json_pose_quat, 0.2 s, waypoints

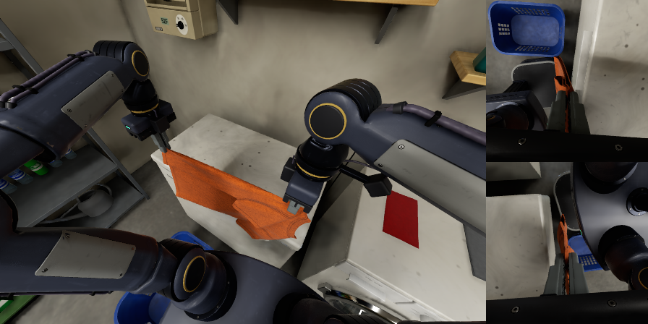R 243 -19 348, -8 2 -100, -98 20 9, 4. L 300 366 348, 0 -1 -100, 98 -20 0, 3. Base. Head 20 49. Camera 45 28 687, 62 23 -75, 34 -94 0
{"right": {"position": [0.243, -0.019, 0.348], "rotation": [0.026, 0.632, -0.774, -0.035], "gripper": 0.004}, "left": {"position": [0.300, 0.366, 0.348], "rotation": [0.002, 0.775, 0.631, -0.002], "gripper": 0.003}, "base": [0.000, 0.000, 0.000], "head": [0.351, 0.849]}

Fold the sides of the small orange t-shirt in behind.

{"right": {"position": [0.243, -0.019, 0.338], "gripper": 0.006}, "left": {"position": [0.300, 0.366, 0.339], "rotation": [0.002, 0.775, 0.632, -0.002], "gripper": 0.000}}
